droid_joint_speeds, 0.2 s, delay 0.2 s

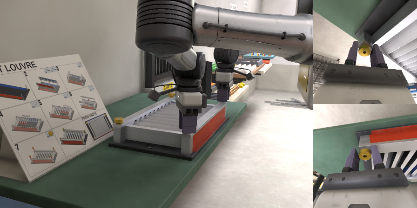R joints 90 79 -104 137 79 -81 -117, 335 -337 89, 0 0 -100, 6 100 0, 33. L joints 99 33 -113 127 86 -71 117, 384 105 89, 0 0 -100, 41 -91 0, 33. Torso joints 271. Base. Camera 199 1008 365, 29 -93 -23, -95 -30 2

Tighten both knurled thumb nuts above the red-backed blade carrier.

[0.00, 0.01, 0.00, 0.00, 0.00, 0.00, -0.01, 0.84, 0.00, -0.01, 0.00, 0.00, 0.00, 0.00, 0.00, 0.84, 0.000, 0.000, 0.000, 0.00]
